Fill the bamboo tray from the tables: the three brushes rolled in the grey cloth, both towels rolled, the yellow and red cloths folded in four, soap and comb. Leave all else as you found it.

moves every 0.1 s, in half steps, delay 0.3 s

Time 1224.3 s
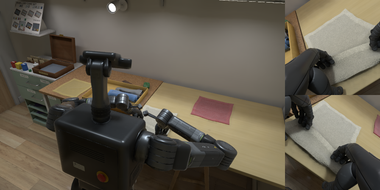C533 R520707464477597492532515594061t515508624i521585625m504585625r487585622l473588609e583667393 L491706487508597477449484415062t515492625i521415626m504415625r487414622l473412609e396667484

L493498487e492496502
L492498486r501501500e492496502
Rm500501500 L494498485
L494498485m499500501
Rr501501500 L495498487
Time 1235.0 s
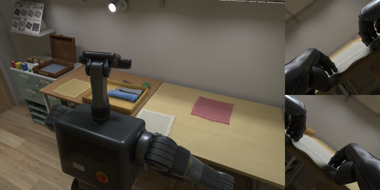C533 R516710456513572568514431571007t515536625i521559625m504558626r487557621l473558609e576685369 L485710471545572554455570444008t515466624i521443625m504443625r487443622l472441610e380686464

R501496502 L502494501t501487495i499508497m500505498r500506500l500506500
R501494502t501510496 L501494502t501488496
R501494502t501509497i500496499 L501494502
Rt501508498
Rm500497499
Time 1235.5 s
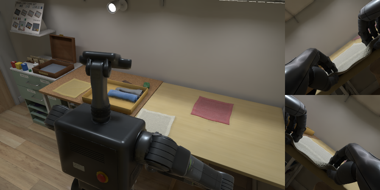C533 R516709457513572568514431570003t515539624i521557625m504557625r487552622l473554609e576685369 L486709471545572554455570444003t515463623i521445625m503444625r487449622l472447610e381685465

Rt501507498l500499500
Ri499496499r500499500 Lt501490497
Rt500505499i500497500 Li500506498
Rt500503499i500498500 Lt501491497m501504499
Rt500502499
Rr500499500l500499500 Lt501492497
Lt500492498
Rt500503500 Lt500493498i500505499
hold
Rt500502500i500499500 Lt500494498r500501500l501501500
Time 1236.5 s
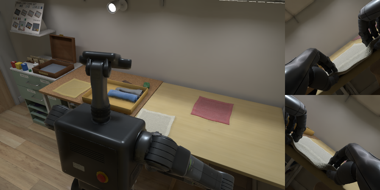C533 R516709457513572568514431570004t515537624i521557626m504556625r487550622l473552609e577684370 L486709472545572554455570444004t516463624i521444625m504444626r487450622l472448610e381685465

Rm501498500 Lt500495499i500504499
Rt500502499 Lt500496499m500503499
Rr500499500l500499500 Lt500497499i500503499
Rt500503499m500498499 Lr500501500
R501498502 L500498500499500502500t500498499i500502499m500502499
R501492504491500504500 L501492504491500504500t499498500
R504484507482500509500 L504484507482500509500
R506478509474500511500 L503480512474500511500
R507480511472498511500e518472528 L503480512474500513500
R507480511472498511500e518470530 L503480510474500513500l500501500
